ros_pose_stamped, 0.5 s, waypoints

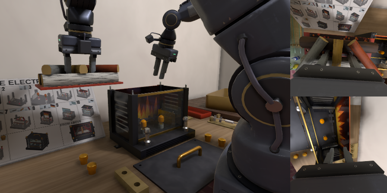R 545 -25 273, 32 0 -95, 95 -1 32, 30. L 545 313 278, 20 0 -98, -1 -100 0, 59. Base. Camera -1 492 311, 77 -62 -18, -63 -78 -1
right_pose: {position: {x: 0.5453, y: -0.0248, z: 0.2729}, orientation: {x: 0.700, y: 0.695, z: 0.115, w: 0.117}}
right_gripper: {position: 0.0303}
left_pose: {position: {x: 0.5450, y: 0.3134, z: 0.2784}, orientation: {x: 0.995, y: -0.003, z: 0.099, w: 0.002}}
left_gripper: {position: 0.0594}
base: {forward: 0.0000, left: 0.0000, turn_left: 0.000}

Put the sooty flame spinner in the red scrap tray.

right_pose: {position: {x: 0.5752, y: 0.0282, z: 0.1729}, orientation: {x: 0.700, y: 0.694, z: 0.120, w: 0.119}}
left_pose: {position: {x: 0.5444, y: 0.3136, z: 0.2797}, orientation: {x: 0.995, y: -0.005, z: 0.100, w: 0.000}}
left_gripper: {position: 0.0494}
base: {forward: 0.0000, left: 0.0003, turn_left: 0.001}
